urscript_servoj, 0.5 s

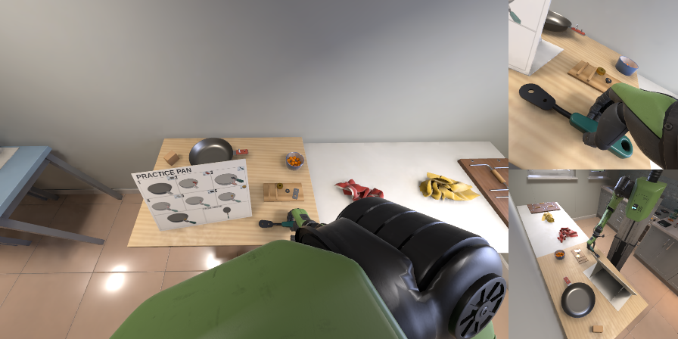R joints -43 21 110 -32 43, 227 -254 16, 2 17 -99, 94 -35 -4, 21, tips 15 24 124, 23 60 125, 6 61 125, -10 40 63. Torso joints 921. Base. Head -22 59. Camera 113 -26 801, 48 -20 -85, -38 -92 0
servoj([-0.7531, 0.3581, 1.9213, -0.5628, 0.7430])
rq_move(198)
set_thumb([0.015, 0.024, 0.124])
set_index([0.023, 0.060, 0.125])
set_middle([0.006, 0.061, 0.125])
set_ring([-0.010, 0.040, 0.063])
set_torso([0.921])
set_base([0.000, 0.000, 0.0000])
set_head([-0.3909, 1.0250])

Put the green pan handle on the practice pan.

servoj([-0.7806, 0.3859, 1.9870, -0.6067, 0.7740])
rq_move(237)
set_thumb([0.017, 0.046, 0.118])
set_index([0.022, 0.050, 0.122])
set_middle([0.005, 0.049, 0.120])
set_ring([-0.010, 0.041, 0.058])
set_base([0.000, 0.000, -0.0005])
